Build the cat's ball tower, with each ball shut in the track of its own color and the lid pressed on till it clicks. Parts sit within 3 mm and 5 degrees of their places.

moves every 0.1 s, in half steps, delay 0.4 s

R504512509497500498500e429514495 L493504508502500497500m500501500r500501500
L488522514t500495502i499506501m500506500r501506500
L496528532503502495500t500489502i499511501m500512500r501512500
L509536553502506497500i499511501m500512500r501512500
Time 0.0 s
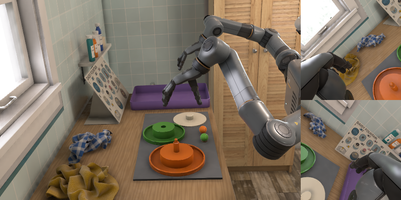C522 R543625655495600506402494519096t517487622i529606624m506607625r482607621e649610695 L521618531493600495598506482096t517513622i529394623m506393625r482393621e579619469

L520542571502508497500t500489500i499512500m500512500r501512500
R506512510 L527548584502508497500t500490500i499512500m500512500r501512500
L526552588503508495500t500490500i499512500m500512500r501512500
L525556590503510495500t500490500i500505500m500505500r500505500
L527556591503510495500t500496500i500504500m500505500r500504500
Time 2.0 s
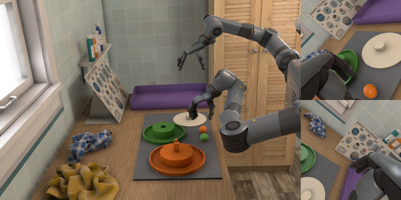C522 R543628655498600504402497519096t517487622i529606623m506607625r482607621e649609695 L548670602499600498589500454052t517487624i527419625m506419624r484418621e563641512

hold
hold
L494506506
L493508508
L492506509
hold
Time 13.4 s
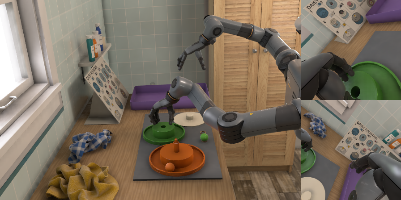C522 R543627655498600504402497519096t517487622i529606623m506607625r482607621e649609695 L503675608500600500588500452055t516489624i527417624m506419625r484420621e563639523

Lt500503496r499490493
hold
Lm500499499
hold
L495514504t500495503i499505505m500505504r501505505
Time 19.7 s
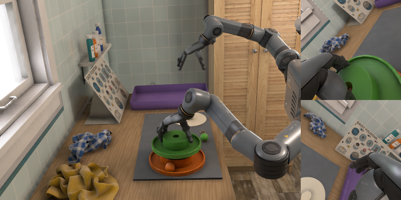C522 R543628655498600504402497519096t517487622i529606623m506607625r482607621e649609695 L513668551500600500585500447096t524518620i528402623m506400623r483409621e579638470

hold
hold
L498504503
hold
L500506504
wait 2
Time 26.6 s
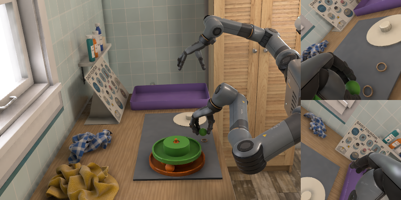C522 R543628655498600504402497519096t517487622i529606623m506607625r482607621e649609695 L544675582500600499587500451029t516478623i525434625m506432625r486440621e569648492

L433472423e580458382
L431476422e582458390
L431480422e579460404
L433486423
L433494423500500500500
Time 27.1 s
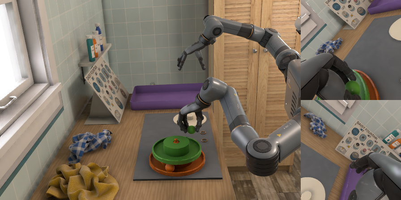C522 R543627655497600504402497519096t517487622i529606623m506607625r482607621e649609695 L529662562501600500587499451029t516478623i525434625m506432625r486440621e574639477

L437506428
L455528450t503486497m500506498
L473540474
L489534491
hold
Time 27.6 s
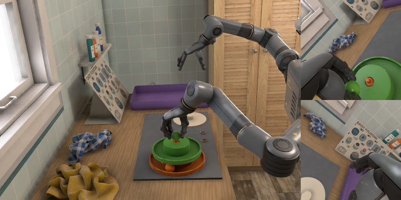C522 R543627655497600504402497519096t517487622i529606623m506607625r482607621e648610695 L512657539500600500587500451029t516478623i525434625m506432625r486440621e582631465

hold
hold
hold
hold
L498508508
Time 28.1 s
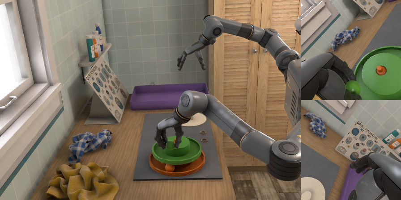C522 R543627655498600504402497519096t517487622i529606623m506607625r482607621e648610695 L507662532500600500587500451029t517478623i525434625m506432625r486440621e586632462

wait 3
L498526508
L498544508t501487498
L496552507
L497548505
L500540504
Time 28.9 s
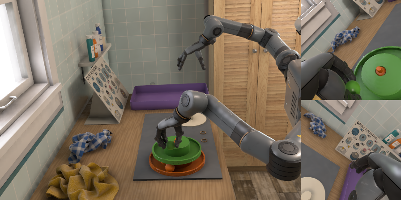C522 R543627655498600504402497519096t517487622i529606623m506607625r482607621e648610695 L507662533500600500587500451029t517478623i525434625m506432625r486440621e586632462

L499530506
L499518506
hold
L499506506
hold
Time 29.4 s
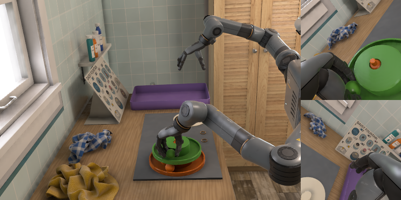C522 R543628655498600504402497519096t517487622i529606623m506607625r482607621e648610695 L507672533500600500587500451029t517479624i525434625m506432625r486440621e587637462

R504512514 Lt500489498i500506499m500504499
R507512532 L499510506t500496500i500502500m500501500
R514514553 L499512506t500501500i500499500m500499500r500499500
R519516573 Lt501501500i500499500m500499500r500498500
R520516580e487496499 Lt501502500i500498500m500498500r500497500
R518516570e481500501 Lt500502500i500498500m500497500r500497500
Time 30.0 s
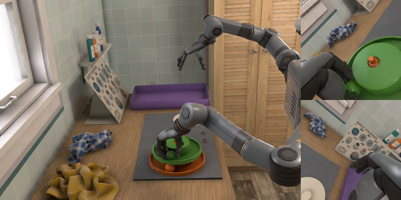C522 R543627655498600504402497519096t517487622i529606623m506607625r482607621e649610695 L507674533500600500587500451029t517479624i525434625m506432625r486440621e587637462

R516516553497496496500e475510504 Lt500505500i501493500m500494500r499493500
R511516529e464520507 Lt500508499i501488499m500490499r499488500
L497502505t500505499i501490499r499488500
L497482505t500502500r499487500
L500458509r499493500
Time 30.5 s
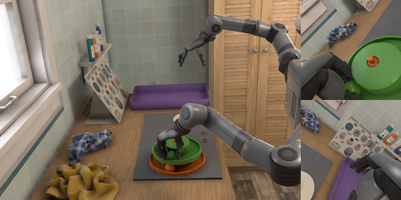C522 R546627672497600504402497519096t517487622i529606623m506607625r482607621e658603694 L507674533500600500587500451034t517481624i525432625m506430625r486437621e587637462

L505444528t500499500
L511442554
L517468580
L522500600
L525516608
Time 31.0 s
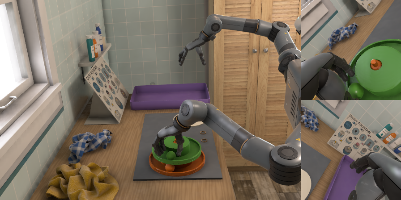C522 R546627675498600504402497518096t517487622i529606623m506607625r482607621e659602693 L507669533500600500587500452051t517487624i527421624m506420624r485421621e586636462

L525520608e495510509
L526520606
L527518607
L527518607
L525518608
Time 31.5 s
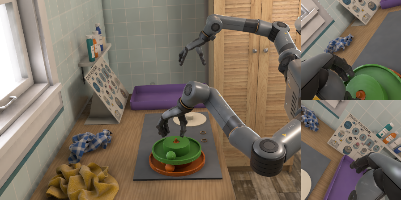C522 R546627675498600504402497519096t517487622i529606623m506607625r482607621e659602693 L513661554500600499587500451050t517486623i527420624m506420624r485421621e575637474

L525518608
L525518608
L525518608
L525518608e500508516
L525518608e500504516
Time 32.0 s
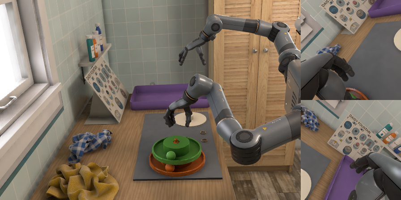C522 R546627675498600504402497519096t517487622i529606623m506607625r482607621e659602693 L521665582500600499587499451050t517486623i527420624m506420624r485421621e566640495

L525516608
L526518609
L524520609
L521524606
L520528600
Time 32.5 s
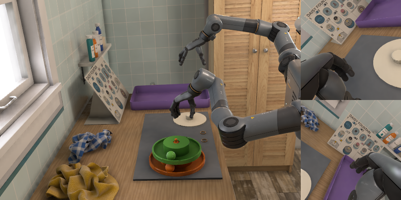C522 R546627675498600504402497518096t517487622i529606623m506607625r482607621e659602693 L529669611500600499587499451050t517486623i527420624m506420624r485421621e563640520

L508536580501498498500
L498538554
L485528526e477510446
hold
hold
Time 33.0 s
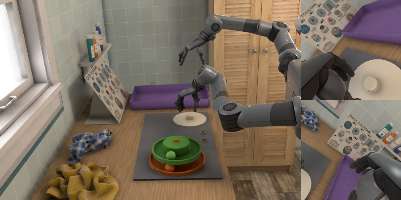C522 R546627675498600504402497519096t517487622i529606623m506607625r482607621e659602693 L536674638500600499587499451050t517486623i527420624m506420624r485421621e569640546

hold
L489522503t499501500i500499500m500499500r500498500
L493536501503500499500
L492540502
L493536505t500501500
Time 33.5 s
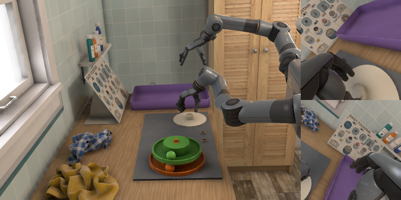C522 R547627675498600504402497518096t517487622i529606623m506607625r482607621e659602693 L538678644500600499588499452050t517486623i527420624m506420624r485421621e571640551

L495532509
L495524509
R503512504
L495508509
hold
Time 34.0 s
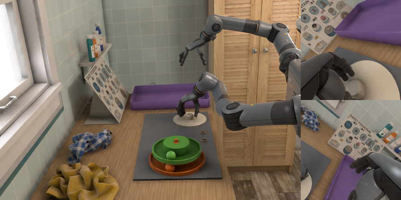C522 R547628675498600504402497518096t517487622i529606623m506607625r482607621e658603694 L537684643500600501588500452051t517487623i527420624m506419624r484419621e571643549

L497506510
Lt500497500i500502500m500502500r500503500
L496506507t500491500i499508500m500508500r501508500
Lt500488500i499512500m500512500r501512500
L493506508t500489500i499511500m500512500r501512500
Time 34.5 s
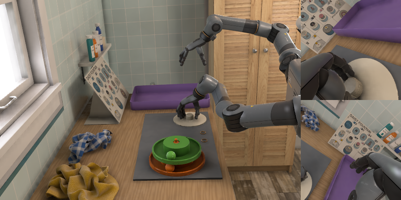C522 R547628675498600504402497518096t517487622i529606623m506607625r482607621e658603694 L537687643500600501588500452052t517487623i527420624m506419624r484419621e572645549

Lt500490500i499510500m500510500r501507500
Lt501496499i500501500m500500499
Lt502480495i499508498m500502498
Lt504467488i499515495m500506497
L493504508t504465487i499519494m500510497
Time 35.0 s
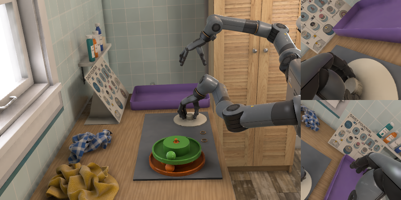C522 R547628675498600504402497518096t517487622i529606623m506607625r482607621e658603694 L538686643500600501588500452032t517478624i526430625m506430625r485431621e571645548

L494486503t504465486i498523492m500514496r500501500
L492468493m500515495r500504500
R500508500 L486456472
L478452449t507466486e457490389
L475456431e459492372
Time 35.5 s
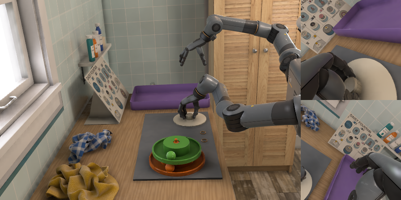C522 R547628675498600504402497518096t517487622i529606623m506607625r482607621e657604694 L538686643500600501588500452029t516474623i526429625m506428625r486433621e571645548

R497508498498500499500 L472464418
L469472412
L468476409
L468480409t508466486
L468482409e504496362
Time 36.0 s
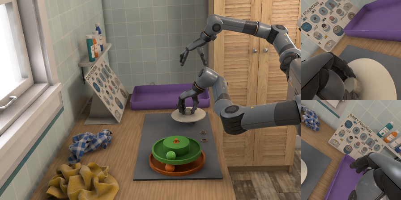C522 R548628675498600503402497518096t517487622i529606623m506607625r482607621e656605694 L535673629500600501588501452028t514474623i526430625m506428625r486436621e566641536

L470482410e512494364
R502504505 L474480412e521494365
L477480414e529492367
L478478417e537490367
L480476420e546492368
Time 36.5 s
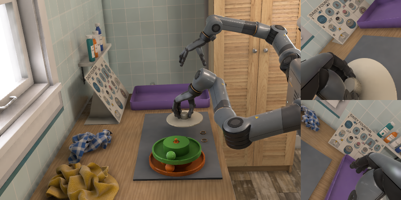C522 R547628674498600503402498518096t517487622i529606623m506607625r482607621e655605694 L527666603500600501588500452029t516474623i526430625m506428625r486437621e563641513

L483476424e555488366
L479480419e563486366
L469486412500500500500e572486371
Re451534514 L467494411e576482375
L470500419
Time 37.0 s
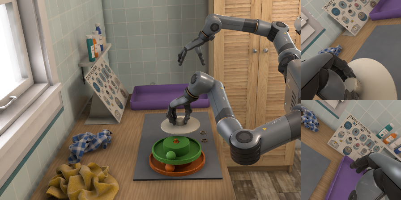C522 R546627674498600504402497519096t517487622i529606623m506607625r482607621e659602693 L521660577500600501588500452029t516474623i526430625m506429625r486437621e566639492

R507516504 L478510442
L486516464
L492516486499500497500
L494510499
hold
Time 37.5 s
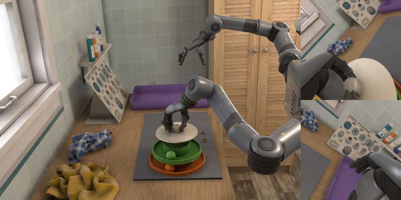C522 R546627674497600504402497519096t517487622i529606623m506607625r482607621e659602693 L515657553499600501588501452029t516474623i526430625m506429625r486437621e575635474

Lt508466486
hold
L498512508498500499500
L498518508
L496520507
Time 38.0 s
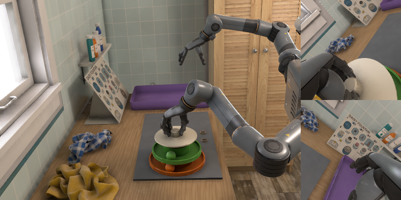C522 R546627675497600504402497519096t517487622i529606623m506607625r482607621e659602693 L514659549500600500587501451029t516474623i526430625m506429625r486437621e578635470

L495516504
L495516504
L497518505t504465486i498523492
R509516505 L497518505
L497518505
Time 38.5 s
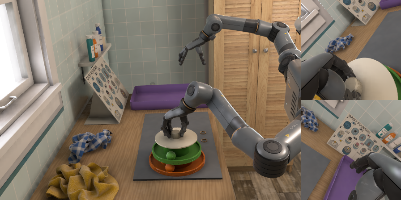C522 R546627675497600504402497519096t517487622i529606623m506607625r482607621e659602693 L514661549499600500587500451029t519475623i526430625m506430624r486437621e578636470

L497522505
L499528506
L499532506
L497540505499500497500
L497550505
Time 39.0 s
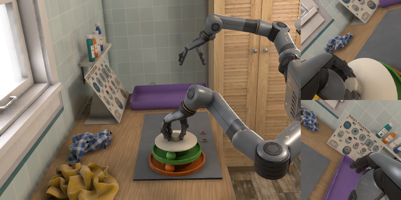C522 R546627675497600504402497519096t517487622i529606623m506607625r482607621e659602693 L514664549499600500587500451029t518475623i526430625m506429624r486437621e579637470

L498556503t503464485i498522493m500512496
L498556503
hold
hold
hold
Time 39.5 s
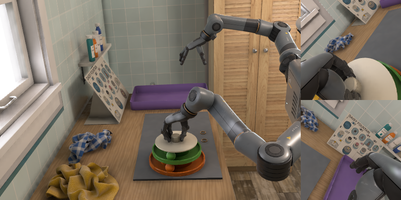C522 R547627675497600504402496519096t517487622i529606623m506607625r482607621e659602693 L514665549496600500588503452028t518475623i526431624m506430624r486437621e580639470

hold
hold
L494536503
L495520504
L495510504
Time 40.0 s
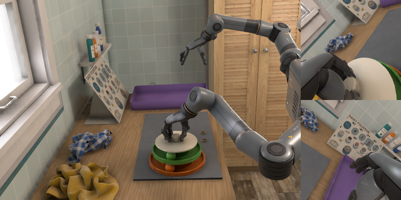C522 R548627675497600504402496519096t517487622i529606623m506607625r482607621e659603693 L514665550496600500588503452028t517474623i526430624m506428624r486437621e580639469

L495502504
L497498505
L498498508
hold
hold
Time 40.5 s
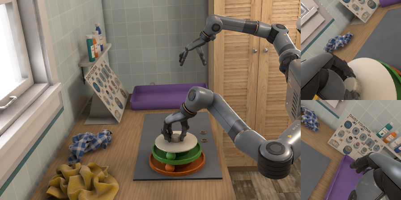C522 R546628675498600504402497519096t517487622i529606623m506607625r482607621e657604694 L514665549499600500588501452028t517474623i526430624m506429624r486437621e580639469

hold
hold
hold
hold
hold
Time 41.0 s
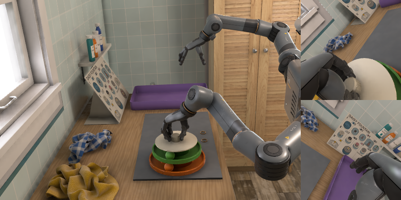C522 R546627675497600504402497519096t517487622i529606623m506607625r482607621e659602693 L514664550499600499588501452029t516474623i526430624m506428624r486437621e579638470

hold
hold
L497508505t503481495i499511498m500507499
L497512505t500501500i500501500m500501500
L497512505i500499500m500499500r500499500
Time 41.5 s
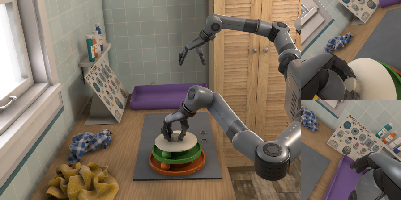C522 R546627675497600504402497519096t517487622i529606623m506607625r482607621e659602693 L514664550499600500587501452028t516474623i526430624m506428624r486437621e579638470

Lt500500499i500498500m500498500r500498500
Lt500500499i500497500m500497500r500497500
Lt500501500i500497500m500497500r500496500
Lt501509500i501492500m500492500r499488500
L497504505t501515500i501489500m500489500r499487500
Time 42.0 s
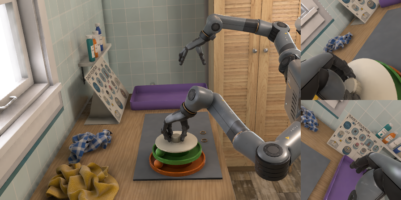C522 R546627675497600504402496519096t517487622i529606623m506607625r482607621e659602693 L514665550498600500587501452033t516478623i526429625m506428624r486436621e579638470

L497492505t501511500i501491500m500492500r499487500
L497474505t501505500i500496500m500497500r499491500
L500452504i500499500
L503438502r500498500
L517436494e550456439
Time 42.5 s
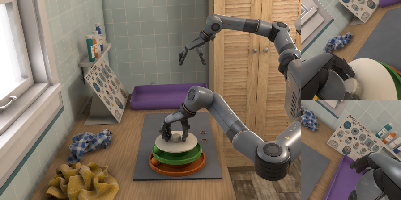C522 R546627675497600504402497519096t517487622i529606623m506607625r482607621e659602693 L514665550499600500587501452053t516488623i527419625m506418625r485423621e579638470

L531440485
R510516503 L537456484502500497500
L533476486
L516494495
hold
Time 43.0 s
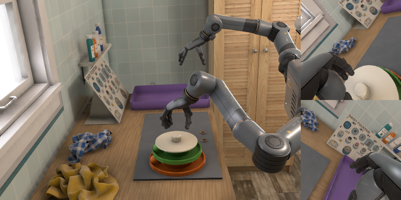C522 R546627675497600504402497519096t517487622i529606623m506607625r482607621e659602693 L517649548498600499587501452057t517490623i527417625m506417625r484417621e578631470

hold
hold
hold
R508516502
L494506506
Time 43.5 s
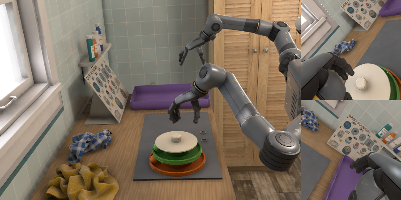C522 R546627675497600504402497519096t517487622i529606623m506607625r482607621e660601693 L524643544499600500587501452057t517490623i527417625m506417625r484417621e582627465

hold
hold
hold
hold
hold
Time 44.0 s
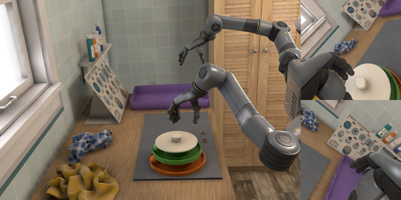C522 R546627675497600504402497519096t517487622i529606623m506607625r482607621e660602693 L524643544499600500588501452057t517490623i527417625m506417625r484417621e582627465

hold
hold
hold
hold
hold
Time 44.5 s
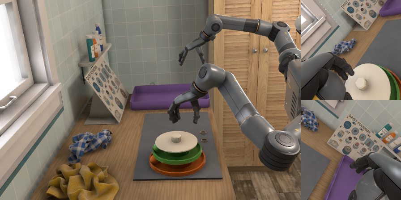C522 R546627675497600504402497519096t517487622i529606623m506607625r482607621e660602693 L524643544499600500588501452057t517490623i527417625m506417625r484417621e582627465

L494506506
done
